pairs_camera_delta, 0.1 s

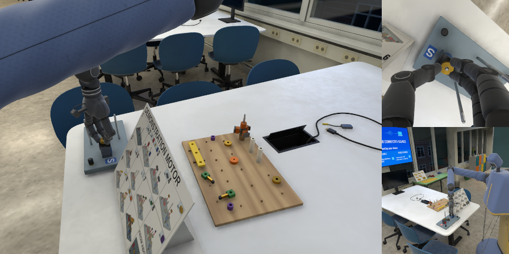R -321 40 935, 1 83 56, -76 -36 54, 15, tips 0 -19 176, 15 18 177, -15 19 178. Base. Camera 650, -1 -83 -56

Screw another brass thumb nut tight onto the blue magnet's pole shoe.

position x=-2 y=+0 z=-2 rotation rx=+0.3 ry=+18.9 rz=+13.1 grip=-15 thumb thumb_x=+0 thumb_y=+23 thumb_z=-11 index index_x=+0 index_y=-17 index_z=-7 middle middle_x=+0 middle_y=-19 middle_z=-8 | base forward=+0 left=+0 turn_left=+0.0
